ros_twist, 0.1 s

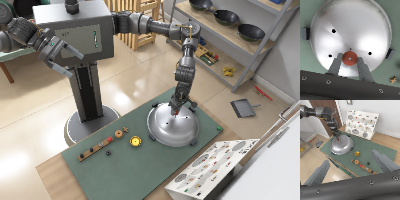R 399 -66 1321, 46 69 -56, 85 -53 4, 110. L 540 405 968, 0 0 -100, 30 -96 0, 38. Base. Camera 1082 -99 1904, -55 33 -77, 40 91 10

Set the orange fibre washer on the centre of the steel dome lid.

right_twist: {linear: {x: 0.000, y: 0.000, z: 0.000}, angular: {x: 0.00, y: 0.00, z: 0.00}}
right_gripper: {position: 0.110}
left_twist: {linear: {x: 0.021, y: 0.007, z: -0.023}, angular: {x: 0.00, y: 0.00, z: 0.00}}
left_gripper: {position: 0.033}
cmd_vel: {linear: {x: 0.000, y: 0.000}, angular: {z: 0.00}}
